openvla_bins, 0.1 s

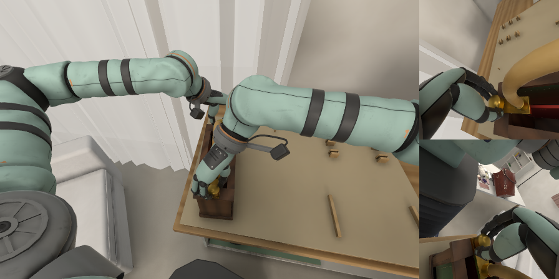R 8 106 405, 7 65 76, -84 45 -31, 21, tips 13 22 105, 20 55 106, 6 55 105. L 33 -52 537, 7 65 76, -85 43 -30, 21, tips 12 -20 105, 20 -54 106, 5 -54 106. Base. Head 27 42. Camera 546, -7 -65 -76

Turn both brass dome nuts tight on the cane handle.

128 128 128 129 130 131 18 128 133 127 127 129 127 128 129 127 128 128 128 128 131 131 17 128 124 127 128 127 127 128 127 127 128 128 128 128 128
